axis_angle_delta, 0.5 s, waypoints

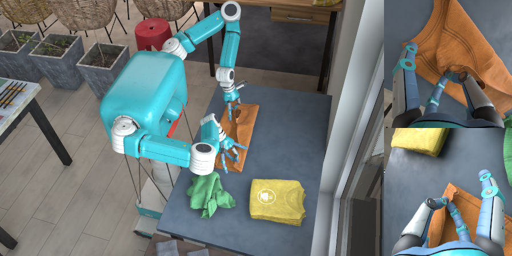R 422 -58 43, 57 -21 -80, -75 26 -60, 0, tips 0 -7 124, 75 0 122, 0 5 123, -82 0 119. L 337 247 58, 18 -1 -98, 98 -1 18, 0, tips 0 2 121, 75 0 122, 0 -7 123, -80 0 120. Base. Camera 700 -1000 1369, -30 60 -74, 94 32 -12

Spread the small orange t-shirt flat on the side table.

right position: -0.3 0.1 -0.6; rotation: -0.27 -0.96 0.03 2.5; thumb: 0.0 3.2 -2.8; index: 0.0 0.0 0.0; middle: 0.0 -3.9 -4.3; ring: -0.3 0.0 -0.2
left position: -1.1 0.1 -1.8; rotation: -0.79 -0.61 0.02 0.1; thumb: 0.0 -2.7 -2.4; index: 0.1 0.0 -0.1; middle: 0.0 3.9 -4.2; ring: -0.5 0.0 -0.3
base: 0.0 0.0 0.0
